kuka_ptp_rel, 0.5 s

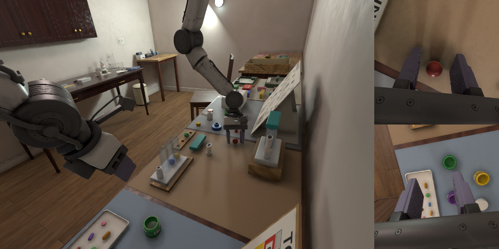R joints -44 73 -45 122 17 -21 152, 8 -313 224, -1 42 -91, 100 2 0, 46. L joints -32 6 -8 82 31 -40 102, 121 172 21, 16 -36 -92, -92 -40 0, 45. Torso joints 670. Base. Camera 295 -486 470, -47 75 -47, 87 49 -8

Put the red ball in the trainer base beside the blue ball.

L: PTP_REL {A1 -0.11, A2 -0.01, A3 0.04, A4 0.27, A5 -0.09, A6 -0.15, A7 0.09}
L: GRIP(19.0)
